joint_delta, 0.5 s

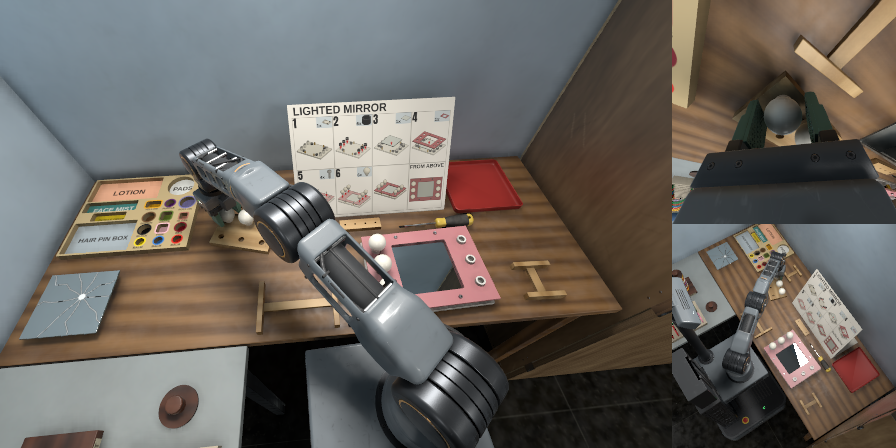R joints -37 67 42 1 71 -6, 561 383 822, -1 0 -100, 68 -74 -1, 49. Torso joints 435. Base. Head -7 53. Camera 14 157 1454, 60 -8 -80, -13 -99 0

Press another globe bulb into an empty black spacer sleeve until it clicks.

R500500499500501500487 B500500500
